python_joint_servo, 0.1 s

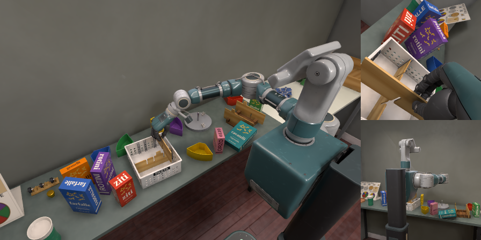R joints 86 15 -96 82 95 -43 -23, 560 162 170, 13 4 -99, 10 99 5, 1, tips 15 39 124, 23 55 125, 6 55 126, -10 41 62, -22 40 56. Torso joints 712. Base. Camera -117 509 921, 63 -43 -65, -57 -82 -1
arm.servo_j([1.506, 0.261, -1.669, 1.426, 1.656, -0.752, -0.407])
arm.gripper.move(0.001)
arm.move_thumb(0.015, 0.039, 0.124)
arm.move_index(0.023, 0.055, 0.125)
arm.move_middle(0.006, 0.055, 0.126)
arm.move_ring(-0.010, 0.041, 0.062)
arm.move_little(-0.022, 0.040, 0.056)
torso.move(0.712)
base.move(0.000, 0.000, 0.000)

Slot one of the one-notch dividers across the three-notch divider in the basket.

arm.servo_j([1.494, 0.259, -1.673, 1.421, 1.648, -0.744, -0.411])
arm.gripper.move(0.000)
arm.move_thumb(0.016, 0.043, 0.123)
arm.move_index(0.024, 0.053, 0.125)
arm.move_middle(0.006, 0.054, 0.125)
arm.move_little(-0.021, 0.040, 0.056)
